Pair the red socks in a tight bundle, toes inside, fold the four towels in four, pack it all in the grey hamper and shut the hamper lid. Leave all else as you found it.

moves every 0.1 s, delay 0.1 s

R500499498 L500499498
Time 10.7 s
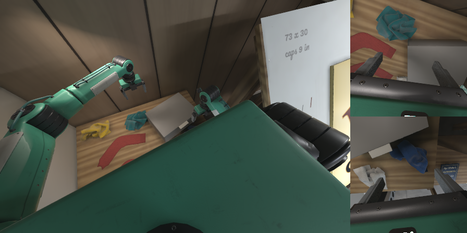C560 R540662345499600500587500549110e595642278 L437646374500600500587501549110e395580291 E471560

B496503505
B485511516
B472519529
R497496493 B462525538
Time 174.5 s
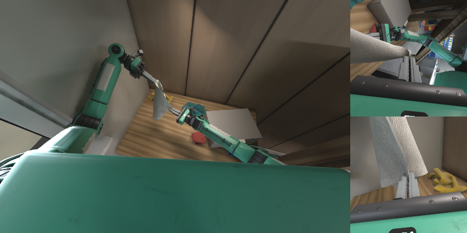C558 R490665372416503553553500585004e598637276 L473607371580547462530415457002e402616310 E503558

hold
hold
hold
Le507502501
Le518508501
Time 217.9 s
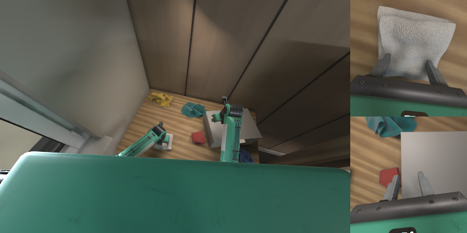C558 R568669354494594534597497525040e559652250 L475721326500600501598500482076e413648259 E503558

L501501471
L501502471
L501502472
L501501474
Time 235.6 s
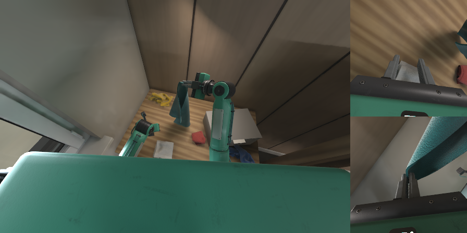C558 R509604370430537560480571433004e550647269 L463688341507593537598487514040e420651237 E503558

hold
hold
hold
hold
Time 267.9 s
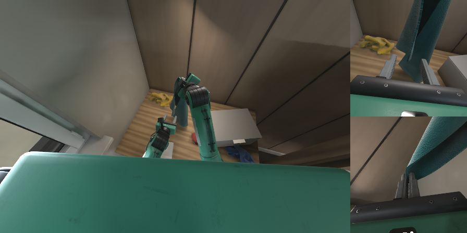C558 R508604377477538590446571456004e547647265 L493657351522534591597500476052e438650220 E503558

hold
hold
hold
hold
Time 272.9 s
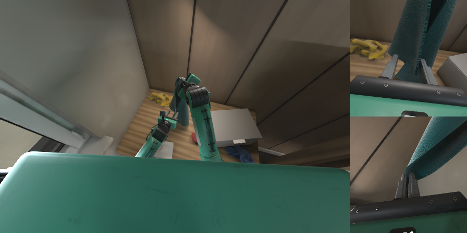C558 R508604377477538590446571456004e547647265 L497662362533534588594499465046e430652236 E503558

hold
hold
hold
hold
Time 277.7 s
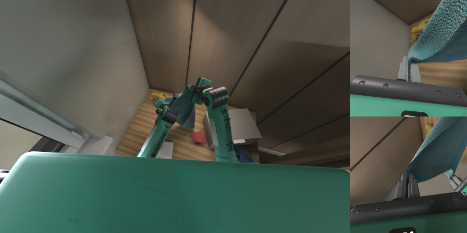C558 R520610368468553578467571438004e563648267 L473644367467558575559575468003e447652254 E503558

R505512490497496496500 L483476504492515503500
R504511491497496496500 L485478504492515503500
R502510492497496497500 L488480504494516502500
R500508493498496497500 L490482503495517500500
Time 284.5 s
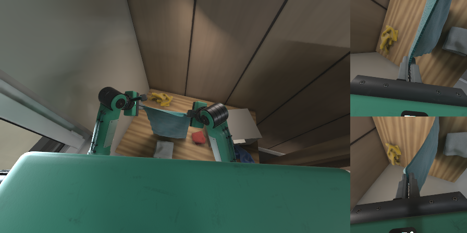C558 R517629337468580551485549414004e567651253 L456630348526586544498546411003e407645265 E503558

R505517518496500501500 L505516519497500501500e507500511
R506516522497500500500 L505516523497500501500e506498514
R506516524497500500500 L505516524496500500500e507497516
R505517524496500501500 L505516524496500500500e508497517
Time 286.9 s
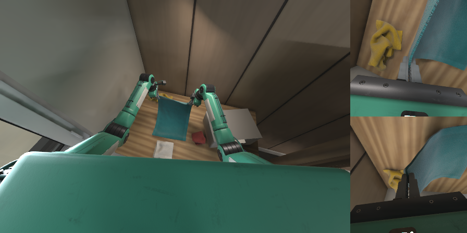C558 R527676393463590524483518403004e565638288 L467677405520597514496515401003e429628306 E503558

L501502503
hold
hold
hold
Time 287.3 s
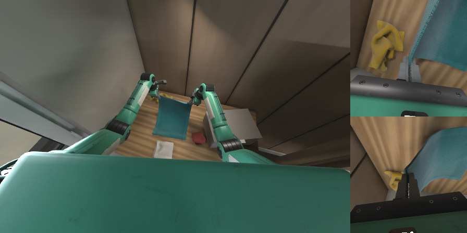C558 R527677395463590523483518403004e564636291 L467679407521597514496515401003e431626309 E503558

hold
hold
hold
hold
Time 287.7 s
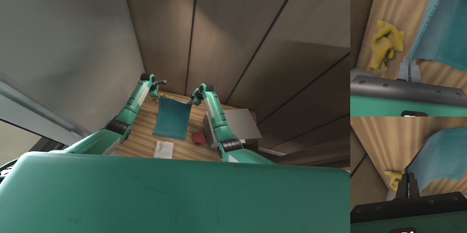C558 R527677396463590523483518403004e564636291 L467679407521597514496515401003e431626309 E503558

hold
hold
hold
R499489490501500500500 L498488489501501500500e498506493
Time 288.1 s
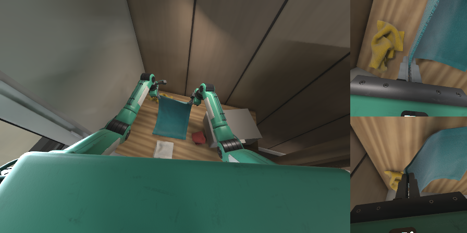C558 R527677396463590523483518403004e564636291 L467679407521597514496515401003e431626309 E503558

R497478480502500500500 L496478479503502500500
R495472473503500499500 L494473473504502500500
R495472473504500499500e505510483 L495473472503502500500
R495474475503500499500e505508485 L495474474503503500500
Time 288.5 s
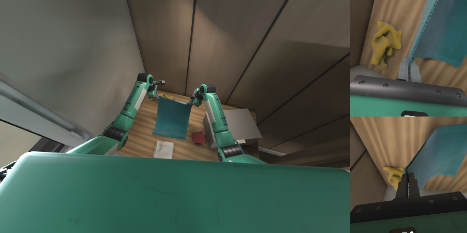C558 R526669388464589526483521404004e565640285 L466670399521596518494520402003e427631302 E503558

R497476476503500499500e504507486 L496475475503503500500
R496476477503500500500 L495476475503502500500
R496476475503500500500 L496476474503502500500
R495476474503500499500 L495476473504502500500
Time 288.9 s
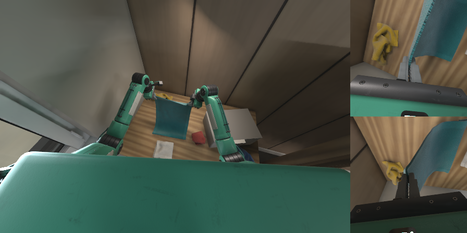C558 R524659378464588531483526405004e567644277 L464660389522595522491524403003e421636295 E503558

R495476473504500499500 L495477473504502500500
R495477474504500499500 L495477473504501499500
R496477474504500499500 L496477473504500499500
R496478474503500499500 L496478473504500500500e494506485
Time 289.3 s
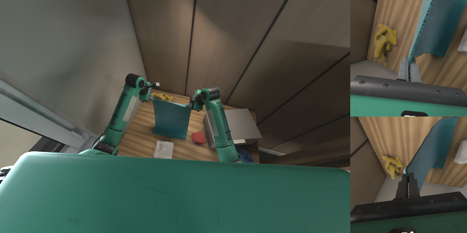C558 R522649368465587536483532407004e567646271 L462651379523593527490530405003e416639288 E503558

R496478473503500499500 L496478473504500500500
R496479474504500499500 L495479473504500499500
R496480474504500499500e503503489 L495480473504501499500
R495481475504500500500 L496481474503501499500
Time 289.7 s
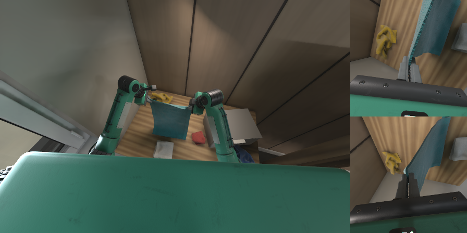C558 R520641357467585541483537409004e566648265 L460642368524591533491536407003e413641281 E503558

R496482476504500500500 L496482476504500500500
R496484477503500499500 L497484477503500500500
R496484477503500499500 L497484477503500499500
R497485478503500499500 L497485478503500499500
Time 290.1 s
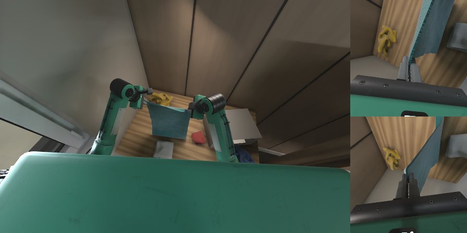C558 R518634348467583545484542411004e567650261 L458635359524590537491540409003e409643275 E503558

R497486478503499500500 L496486478503500500500e488499491
R497487480503500500500 L496487480503500500500e479495494
R497488482502500499500 L497489481503500500500e473492495
R497490484502500499500 L498491484503501499500e475492495
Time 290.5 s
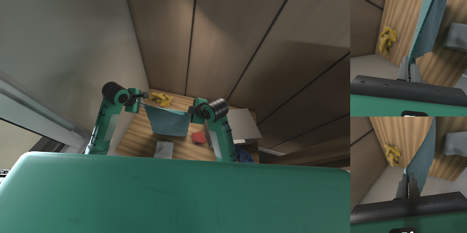C558 R517628339467581548484546413004e566651257 L457630351525588541491544411003e404642271 E503558

R498492487503500499500 L498492486503501499500e481493493
R499494488503500500500 L499493488503500499500e488496492
R500495489503500500500 L499494489e494499492
R500497493 L500497493502500500500e497501495
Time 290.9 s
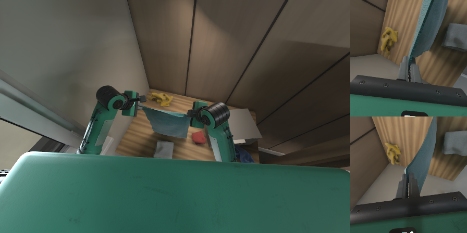C558 R516625334468580551484549414004e567651254 L456627345526586544491548413003e396640268 E503558

hold
hold
hold
R501499498
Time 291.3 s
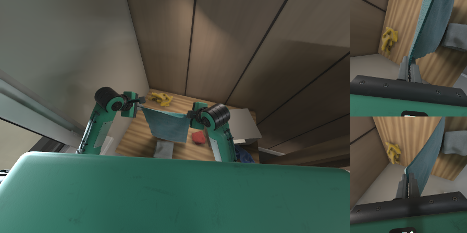C558 R516625334468579552484550415004e567651253 L456627345526585545491549413003e395640267 E503558

hold
L501498497
hold
hold
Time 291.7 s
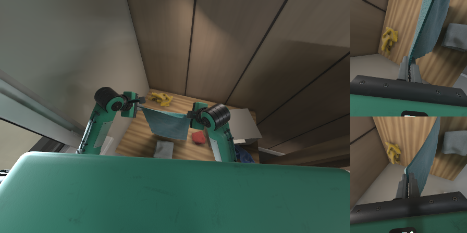C558 R516625333468579552484550415004e567651253 L456626344526585545491549413003e395640267 E503558

hold
hold
hold
hold
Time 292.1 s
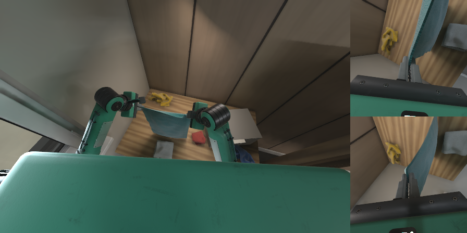C558 R516625333468579552484550415004e567651253 L456626344526585545491549413003e395640267 E503558

hold
hold
hold
hold
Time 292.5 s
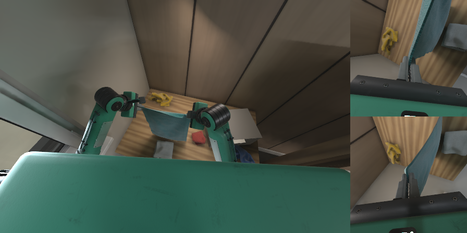C558 R516625333468579552484550415004e567651253 L456626344526585545491549413003e395640267 E503558

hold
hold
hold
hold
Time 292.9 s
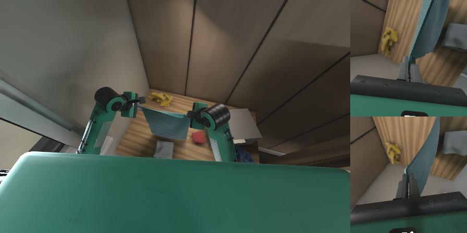C558 R516625333468579552484550415004e567651253 L456626344526585545491549413003e395640267 E503558

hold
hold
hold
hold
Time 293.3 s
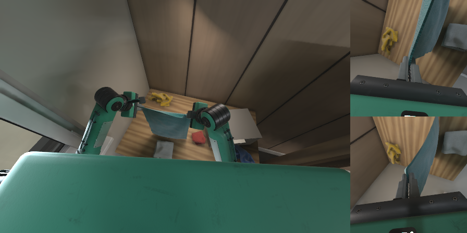C558 R516625333468579552484550415004e567651253 L456626344526585545491549413003e395640267 E503558

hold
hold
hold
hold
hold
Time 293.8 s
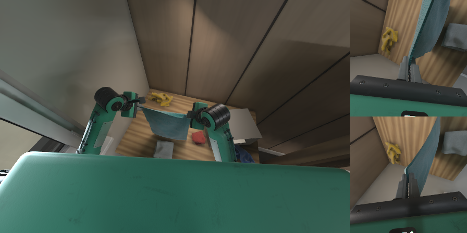C558 R516625333468579552484550415004e567651253 L456626344526585545491549413003e395640267 E503558

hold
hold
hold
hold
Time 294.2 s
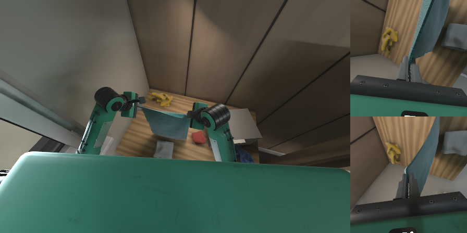C558 R516625333468579552484550415004e567651253 L456626344526585545491549413003e395640267 E503558

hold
R503502509 L502501509499499500500
R505505519499500500500e503497514 L504504519498499499500
R506506525498500500500e503496518 L506506525497498499500
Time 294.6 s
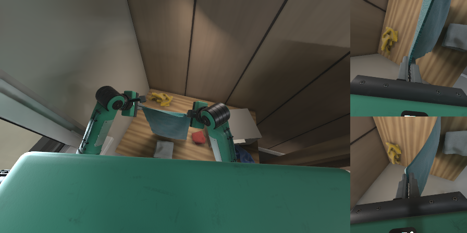C557 R516625336468579552484550415004e567651254 L456627347526586544492548412003e396640269 E503558

R506507526497500500500e501496518 L506506526498498500500
R506507525497500501500e500496517 L506506526498498500500
R506508526497500501500 L506507526497499500500
R506509526497500501500 L506508526496500501500
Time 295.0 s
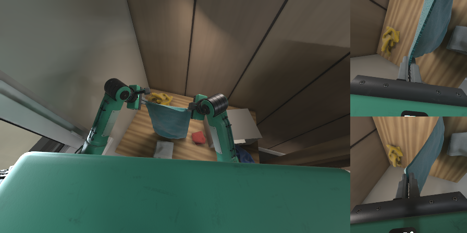C558 R518629347468581548484545412004e567650261 L458630358525588541494543410003e400639275 E503558

R506510527496500501500 L506509528496500501500
R507512528496500500500 L506511528497500501500
R507513527496500500500 L505513527497500500500e513496517
R507515526497500501500 L505515526497500500500
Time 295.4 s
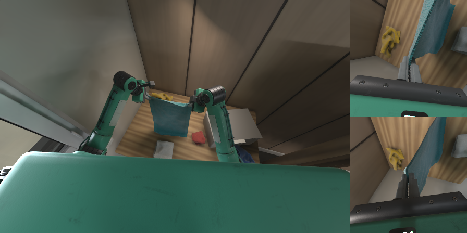C558 R520634359467584543484540410004e566648268 L460635370524590536493538408003e404636285 E503558

R506517525497500501500 L506516526497499501500
R506519525497500501500 L506518525497499501500
R506520524497500501500e503494514 L505519525496500501500
R505521523497501500500e503494514 L505521524496500501500
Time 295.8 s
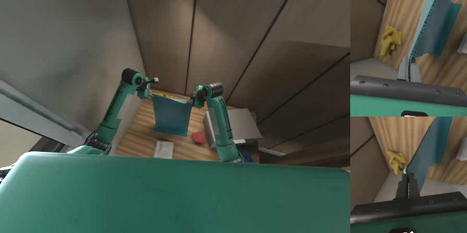C558 R523642370465586539484535408004e566645274 L463643381523592531494533406003e409635291 E503558

R506522523497501500500 L505521523497500501500
R505523522497500501500 L505523522497500500500
R505524521497500501500 L504523521497500500500
R505525519497500500500 L504524520497499501500
